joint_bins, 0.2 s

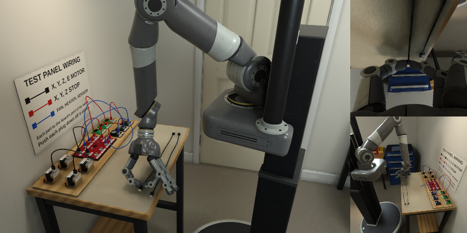R joints -48 48 -22 134 -66 -54 -63, 321 289 28, -17 48 -86, -97 -22 7, 5, tips 0 -16 158, 30 116 165, 0 12 160, -30 113 166. Torso joints 845. Base. Camera -155 898 694, 43 -78 -45, -88 -48 -1

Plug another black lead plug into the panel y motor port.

127 125 127 129 126 128 130 0 128 128 127 128 125 130 128 126 127 128 124 130 128 128 128 128
